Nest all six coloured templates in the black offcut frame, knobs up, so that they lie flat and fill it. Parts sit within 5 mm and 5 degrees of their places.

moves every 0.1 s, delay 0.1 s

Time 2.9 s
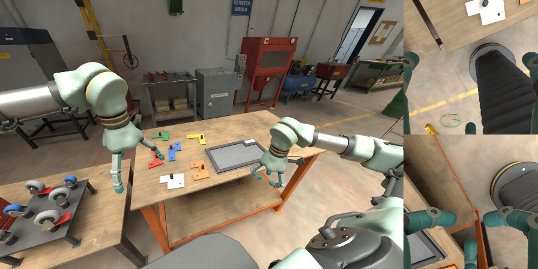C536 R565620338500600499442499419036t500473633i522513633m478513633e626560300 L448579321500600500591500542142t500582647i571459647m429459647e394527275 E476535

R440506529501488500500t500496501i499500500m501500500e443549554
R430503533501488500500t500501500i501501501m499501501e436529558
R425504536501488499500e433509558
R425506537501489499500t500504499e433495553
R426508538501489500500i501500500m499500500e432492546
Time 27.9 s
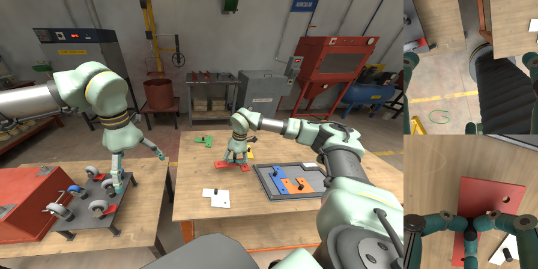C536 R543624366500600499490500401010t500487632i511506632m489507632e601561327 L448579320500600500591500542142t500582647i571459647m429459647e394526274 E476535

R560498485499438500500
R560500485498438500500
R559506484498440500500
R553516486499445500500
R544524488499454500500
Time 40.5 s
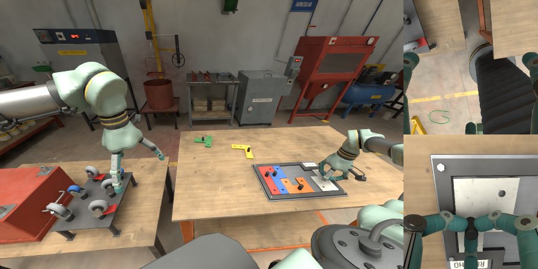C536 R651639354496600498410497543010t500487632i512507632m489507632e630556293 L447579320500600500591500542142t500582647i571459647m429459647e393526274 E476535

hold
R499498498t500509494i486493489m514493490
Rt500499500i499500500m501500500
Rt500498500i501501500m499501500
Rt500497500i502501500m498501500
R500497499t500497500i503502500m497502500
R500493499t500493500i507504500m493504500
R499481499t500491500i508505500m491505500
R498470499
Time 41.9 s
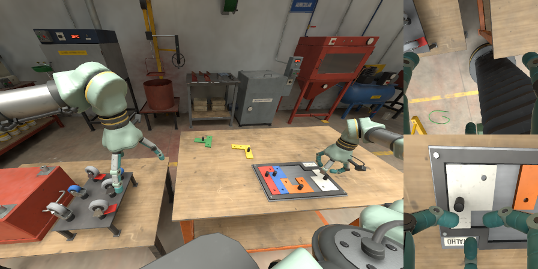C536 R645628359496600498409497541035t500475632i522513633m478513633e630554292 L447579320500600500591500542142t500582647i571459647m429459647e394526275 E476535

R440498541501493499500
R438498542501493499500
R437498542501492499500e473514542
R437498542501492499500
R438497543501492499500
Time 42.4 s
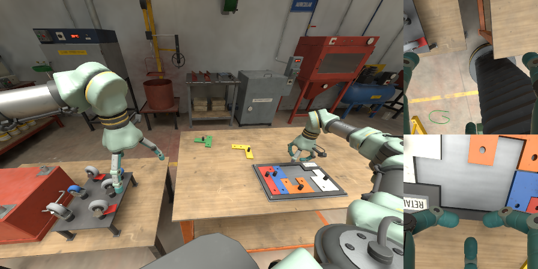C536 R619629377498600499405498530035t500475632i522513633m478513633e623560305 L447579320500600500591500542142t500582647i571459647m429459647e394526274 E476535

R438498543501493499500
R438499542501493499500
R439499541501493499500
R443499538501493499500
R455500530501494499500
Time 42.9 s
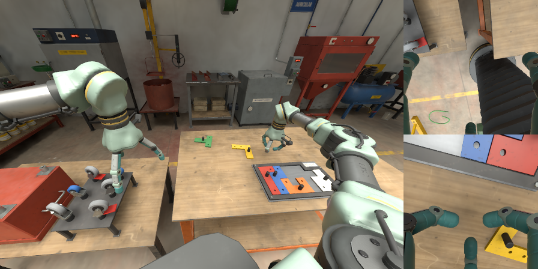C536 R592628396499600499402499519035t500475632i522513633m478513633e605564324 L448579320500600500591500542142t500582647i571459647m429459647e394526274 E476535

R468501520501496499500
R483501510
hold
hold
hold
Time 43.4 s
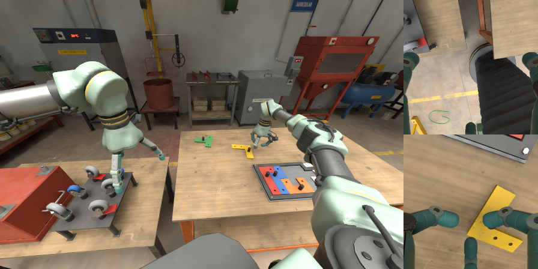C536 R582629403500600500401500515035t500475632i522513633m478513633e592565333 L448579320500600500591500542142t500582647i571459647m429459647e394526274 E476535

hold
hold
hold
hold
R500497497
hold
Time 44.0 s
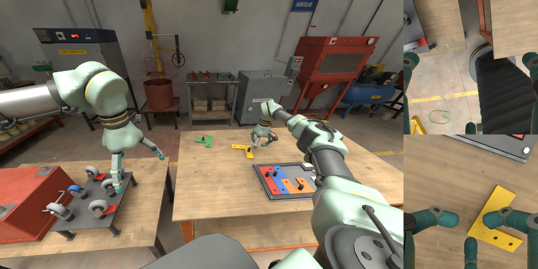C536 R582629403500600500401500515035t500475632i522513633m478513633e592565333 L448579320500600500591500542142t500582647i571459647m429459647e394526274 E476535

hold
hold
B500500501
B503501509
B508502524
B514503541
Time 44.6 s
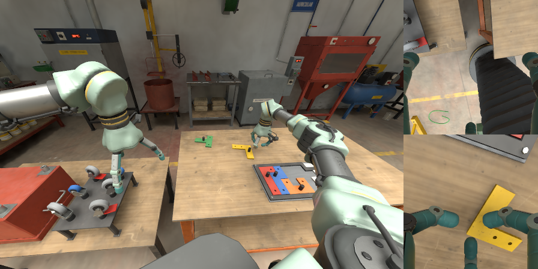C536 R582629403500600500401500515035t500475632i522513633m478513633e592565333 L448579320500600500591500542142t500582647i571459647m429459647e394526275 E476535

B519504555
R496499500 B522505564
B523505567
B522505565
B520505559
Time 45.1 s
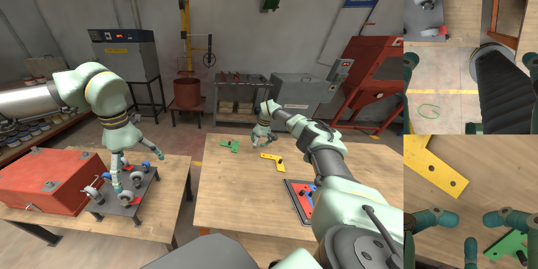C536 R581629403500600500401500515035t500475632i522513633m478513633e592565332 L447579320500600500591500542142t500582647i571459647m429459647e394526274 E476535

B516504548
B510502532
B505501515
hold
hold
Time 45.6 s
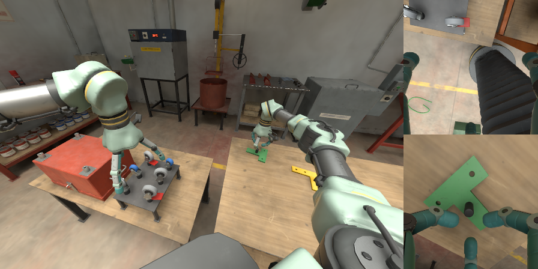C536 R583629402500600500401500515035t500475632i522513633m478513633e594565332 L448579319500600500591500542142t500582647i571459647m429459647e395526274 E476535

hold
hold
hold
hold
hold
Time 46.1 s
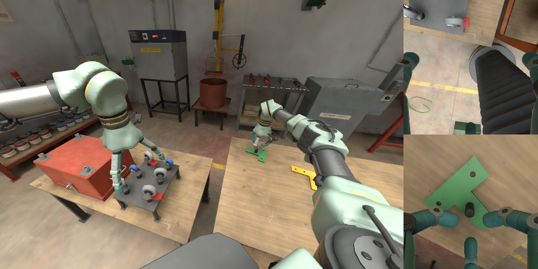C536 R582629403500600500401500515035t500475632i522513633m478513633e592565333 L448579320500600500591500542142t500582647i571459647m429459647e394526274 E476535

hold
E499500
R499498498 E484501
E455502
E420503
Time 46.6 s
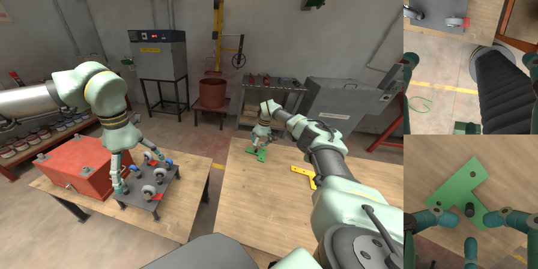C536 R580629404500600500401500514035t500475632i522513633m478513633e591565334 L447579319500600500590500543142t500582647i571459647m429459647e393526273 E475536

E392504
E378505
L500499498 E383505
E405504
E441502
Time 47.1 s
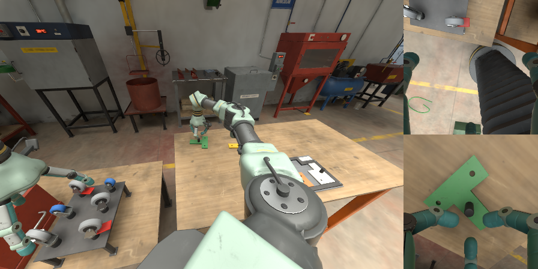C537 R481629420500600500407500462035t500475632i522513633m478513633e526564365 L408578280500600500557500583142t500582647i571459647m429459647e385526214 E445537

hold
hold
hold
hold
hold
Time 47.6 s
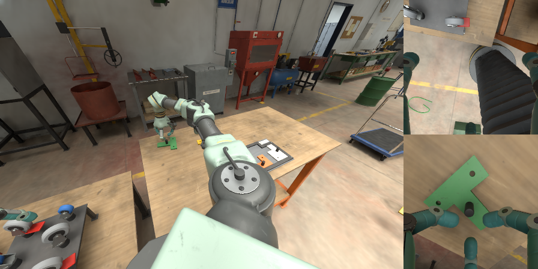C537 R442629412500600500417500444035t500475632i522513633m478513633e497564367 L399578260500600500538500592142t500582647i571459647m429459647e390526190 E433537

hold
R503504498t500505500i496497500m504498500
R504510498m505497500
R505518498t500505500i496497500
R504522498t500503500i495497500m505497500
R502522498t500503500m505497500
R501518498t500503500i495497500m505497500
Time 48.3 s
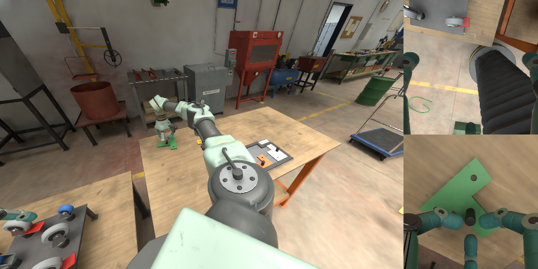C537 R443634412500600500417500444023t500481632i517510633m483510633e497567367 L399578260500600500538500592142t500582647i571459647m429459647e390526190 E433537

R500511498t500503500i495497500m505497500
R501505498t500504500i495497500m505497500
Rt500504500i495497499m500500499
Rt500499500i499500499m501499499
Rt500506496i490494492m511494492
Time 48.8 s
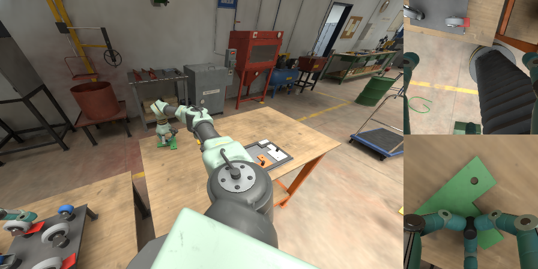C537 R443640412500600500417500444012t500485633i512507634m487507634e496570366 L399578260500600500538500592142t500582647i571459647m429459647e391526191 E433537

Rt500511491i483490485m519489485
Rt500513491i482490485m520489484
Rm518490485
Rt500512492
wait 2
R501490498
R502481498
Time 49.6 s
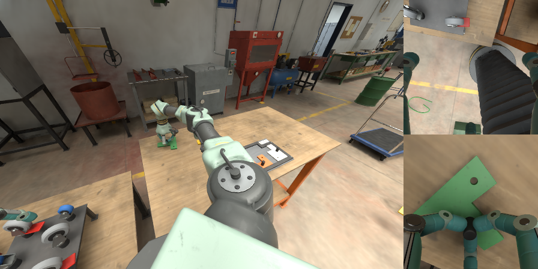C537 R443640412500600500417500444010t500486632i511506632m488506632e497570366 L399578260500600500538500592142t500582647i571459647m429459647e390526190 E433537

R510465496500497500500t500513490i481490484m520489483
R522455494501493500500t500515489i479489481m522488481
R543456490501486500500t500516487i477488478m524487478
R561467487501480500500t500517486i477487477m524487476
R575481484500475500500
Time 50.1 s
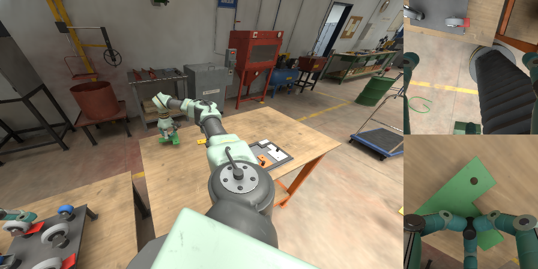C537 R450628411500600501421500438010t500486632i511506632m488506633e508563369 L399578260500600500538500592142t500582647i571459647m429459647e391526190 E433537

R582491484500473500500
R584496483500472500500
R584497483500471499500
R583497483500471499500
R583497483500472499500
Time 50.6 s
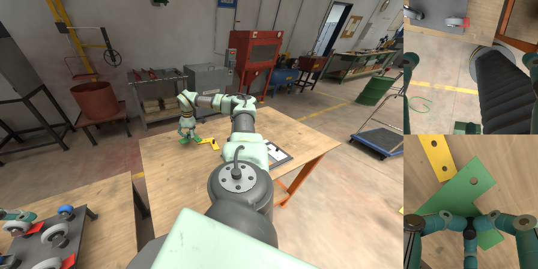C537 R483624405499600501451501413010t500486632i511506632m489506633e543556366 L399578260500600500539500592142t500582647i571459647m429459647e390526190 E433537

R583497483500472500500e562481469
R583496483501472500500
R583497483501472500500
R584497484501472499500
R583497484501472499500e543483460
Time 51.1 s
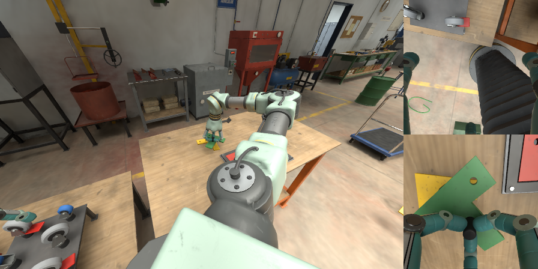C537 R519624399499600502492501400010t500486632i511506632m489506633e571547352 L399578260500600500538500592142t500582647i571459647m429459647e390526190 E433537

R583496484501472499500e539488460
R583496484501472499500
R583497484501472499500
R583501484501472499500
R583505484501472499500e523500466
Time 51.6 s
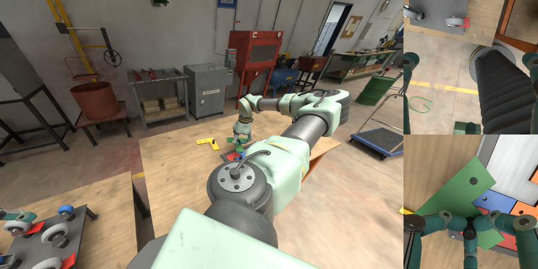C537 R555624394499600502533502406010t500486632i511506632m489506633e588541334 L398578260500600500538500592142t500582647i571459647m429459647e389526190 E433537

R581515484501472499500
R576524485501474499500i476488477
R561525487501479499500
R543519491501485499500
R522509495501491500500
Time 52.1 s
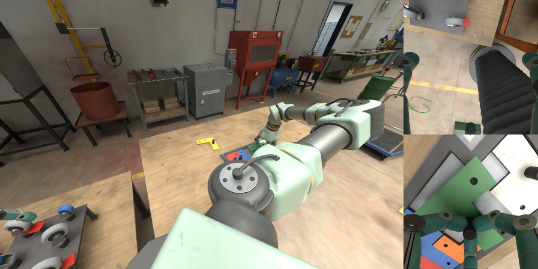C537 R588632388499600502567503425010t500486632i511506632m488506633e596544322 L398578261500600500538500592142t500582647i571459647m429459647e389526191 E433537

R510502497
R502498498501499500500
hold
hold
R500497499500500500500
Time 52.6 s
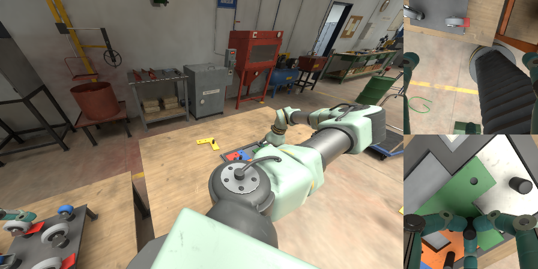C537 R594635387499600503572503431010t500486632i511506632m488506633e598546321 L398578261500600500538500592142t500582647i571459647m429459647e389526190 E433537

R499498499499500500500
R499499499
R499500499
R500500499
R500500499
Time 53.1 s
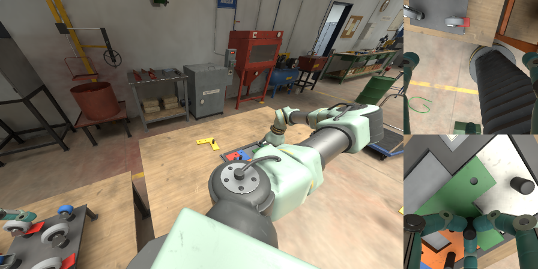C537 R593636387499600502572502431010t500486632i511506632m488506633e597546322 L398578261500600500538500592142t500582647i571459647m429459647e389526190 E433537

R500501498
R500502498
R500503498
R501503499
R501502499
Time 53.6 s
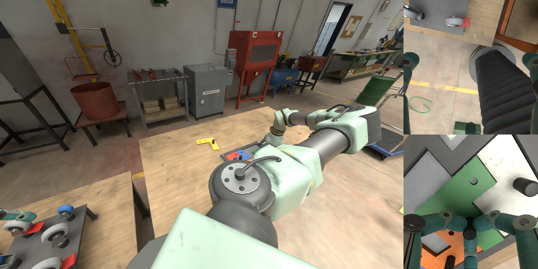C537 R593638387499600502572502431010t500486632i511506632m488506633e597547322 L398578261500600500538500592142t500582647i571459647m429459647e389526191 E433537

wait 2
R500499498500500500500t500513490i481491484m520490483
R500498498t500505497i493496495m508496495
Rt500499500i501500500m499500500
Rt500498500i502501500m498501500
R500497499t500497500i502502500m497502500
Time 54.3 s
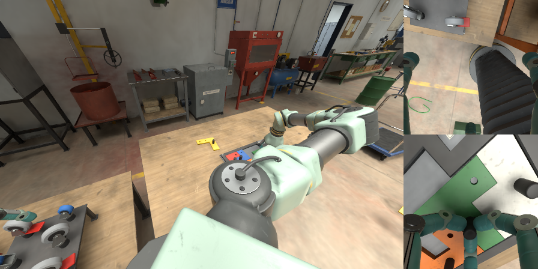C537 R594639387499600502572502431012t500485632i512506633m488507633e597548323 L398578261500600500538500592142t500582647i571459647m429459647e389526191 E433537

R500494499t500496500i503502500m497502500
R500482499t500492500i508505500m493504500e501494497
R499471499t500495500i506504500m495503500
R492469501500505500500
R481475505500513500500
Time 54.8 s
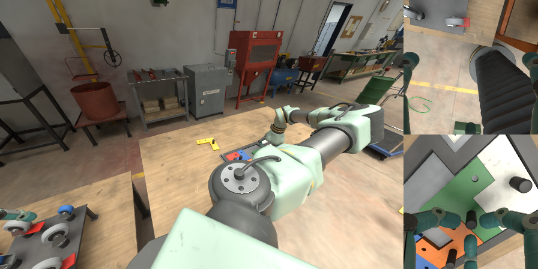C537 R593633387499600502572502431028t500477632i519511633m481511633e597546322 L398579261500600500538500592142t500582647i571459647m429459647e389526191 E433537

R461485513499526500500
R444492520499538501500
R430497525499546501500e478506536
R424499527500550501500
R422499527500552500500
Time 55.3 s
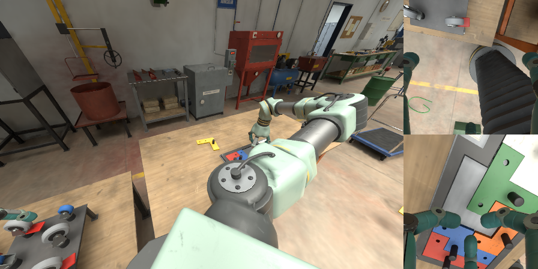C537 R572628395499600501532501405029t500477632i520511633m481511633e592542330 L398579261500600500538500592142t500582647i571459647m429459647e389526191 E433537

R422498527500553500500
R422498527499553500500e459515545
R422499527499553501500e455518544
R423502526500552501500e452520542
R428506524500549500500e449519539
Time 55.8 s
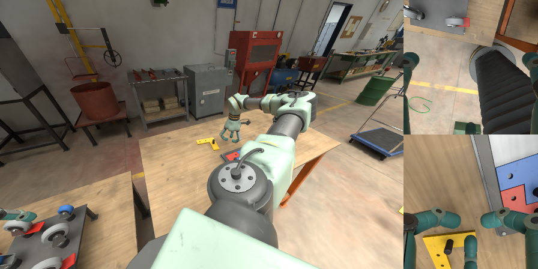C537 R538628407500600500456500410029t500477632i520511633m481511633e577547348 L398578261500600500538500592142t500582647i571459647m429459647e390526191 E433537

R443508519500539500500
R460509513500527500500
R479506506501515500500
hold
hold
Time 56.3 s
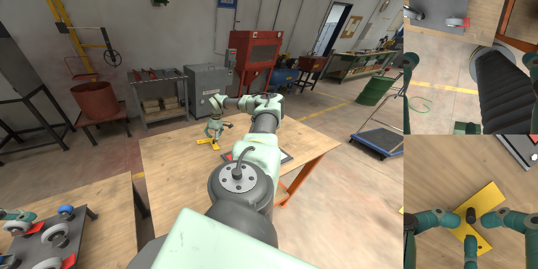C537 R518632414500600500420500440029t500477632i520511633m481511633e561553359 L399578260500600500538500592142t500582647i571459647m429459647e390526190 E433537

hold
R501498499500500500500
hold
hold
R500506499t500505501i496498500m504498500
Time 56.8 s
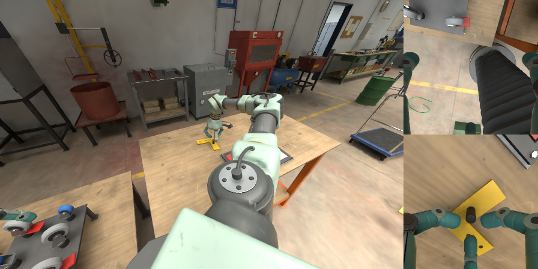C537 R518632414500600500420500440029t500477632i520511633m481511633e560553360 L399578260500600500538500592142t500582647i571459647m429459647e390526190 E433537

R501514499i495497500m505497500
R501520498t500505500
R501520498t500504500i495497500m505497500
R500514499t500504500i495497500m505497500
Rt500504500i495497500m505497500
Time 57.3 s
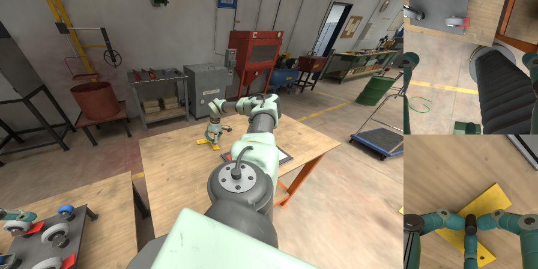C537 R518639414500600500420500440016t500484633i514508633m486508633e558554360 L399578260500600500538500592142t500582647i571459647m429459647e390526190 E433537

Rt500504499i499499499m500500499
R501499498t500503497i494497496m505497496
Rt500510492i485491487m515492487
Rt500516487i478487479m523487479
Rt500517487i476486477m524486477
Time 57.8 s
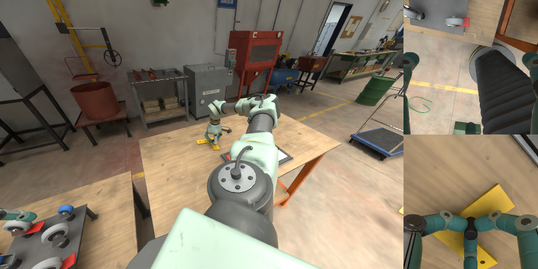C537 R518640414500600500420500440010t500487632i512507632m489506632e557554361 L399578260500600500538500592142t500582647i571459647m429459647e390526190 E433537

Rt500515488i478487479m523487479
Rt500512492i482490485m519490485
Rm518490485
hold
R501497499
R501490499
R502481498500499500500
R508466497500494501500t500514490i480489482m520489482
R517456494500486501500t500515488i478488479m523488479
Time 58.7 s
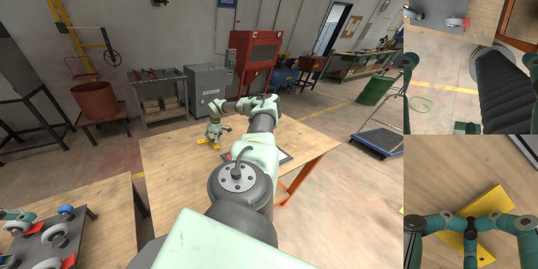C537 R519637414500600500420500440010t500487632i511507632m488506633e558554360 L399578260500600500538500592142t500582647i571459647m429459647e390526190 E433537

R533457490499472501500t500517487i476486477m525487476e527490484
R548467486499459501500
R559481484499449501500
R565491484499444501500
R566496483498442502500e529490475
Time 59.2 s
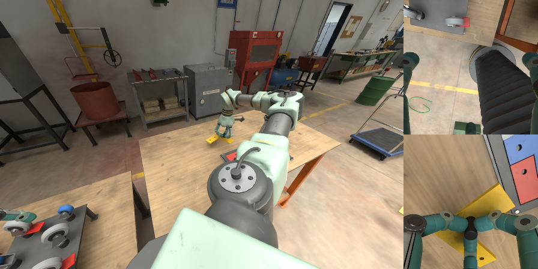C537 R536624410500600499461499408010t500487632i511507633m489506633e571549353 L399578260500600500538500592142t500582647i571459647m429459647e390526190 E433537

R566497483498442502500
R566501482498442503500
R566505483499443503500
R560515484499448503500
R550523487499456502500e510512491
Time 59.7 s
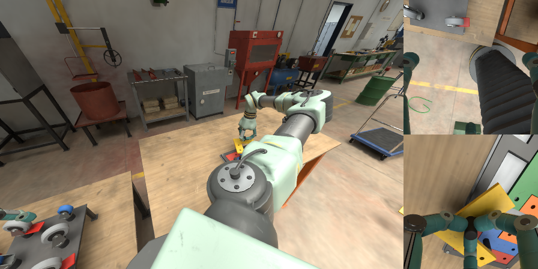C537 R564626403499600496544496410010t500487632i512507633m489506633e582544342 L398578260500600500538500592142t500582647i571459647m429459647e390526190 E433537

R533525491500470502500e506516496
R518519494500483501500
R507509497
hold
R500498498
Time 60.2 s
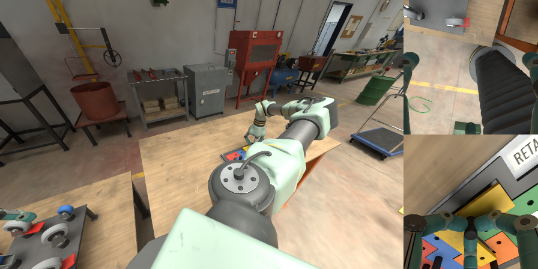C537 R575635401499600495572497431010t500487632i512507633m489506633e586548338 L398578260500600500538500592142t500582647i571459647m429459647e389526190 E433537

hold
hold
R501498498499500500500
R501499499498500500500
hold
R500499499
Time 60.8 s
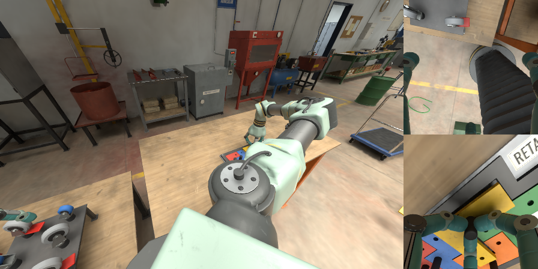C537 R576635401499600494572497431010t500487632i512507633m489506633e585549339 L398579260500600500538500592142t500582647i571459647m429459647e389526190 E433537

R500499498
R501500498
R501501498
R500502498
R500503499
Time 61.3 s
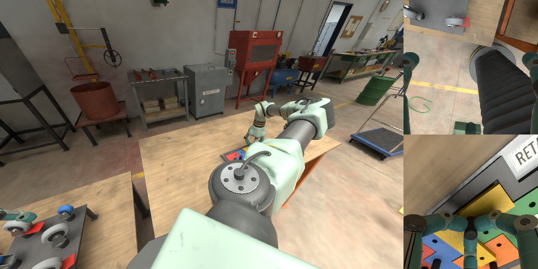C537 R576637401499600493572496431010t500487632i512507633m489506633e585549340 L398579260500600500538500592142t500582647i571459647m429459647e389526190 E433537

R500503499
hold
R500499498
hold
hold
R500499498t500509494i486493489m515493489
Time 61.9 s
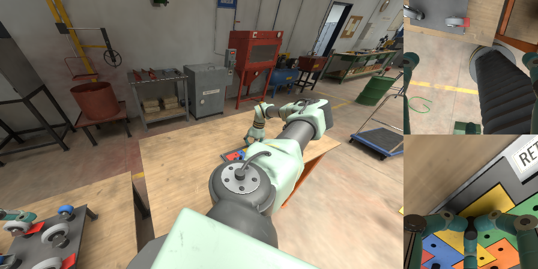C537 R576639401499600493572496431010t500487632i512507633m489506633e584550340 L398579260500600500538500592142t500582647i571459647m429459647e389526190 E433537

Rt500501500i499500500m501500500
R500498498t500498500i501501500m499501500
Rt500497500i502501500m498501500
R501497499t500496499i503501499m497501499
R501494499501500500500t500492499i506504499m492504499
R501481499502500500500t500488501i511507499m489507499
R501467498503500500500i509506500m491506500
R501453498504500500500
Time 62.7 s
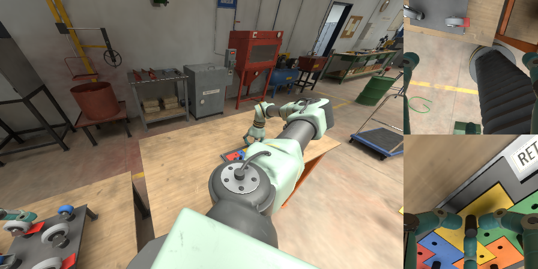C537 R576637401499600494572496431028t500477632i519511632m481510632e585549340 L398579261500600500538500592142t500582647i571459647m429459647e389526190 E433537

R500446498504500499500t500499500i502501501e507474486
R500444498504500499500
R500448498
R500464499
R500481499
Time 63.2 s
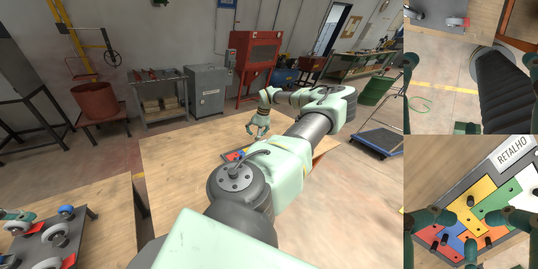C537 R576615401500600500572500431040t500472633i524514633m476514633e588537334 L398578261500600500538500592142t500582647i571459647m429459647e389526191 E433537

hold
hold
hold
hold
hold
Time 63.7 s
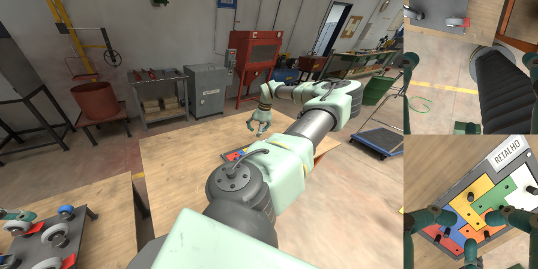C537 R576611401500600499572500431040t500472633i524514633m476514633e588535333 L398578261500600500538500592142t500582647i571459647m429459647e390526191 E433537

hold
hold
hold
hold
hold
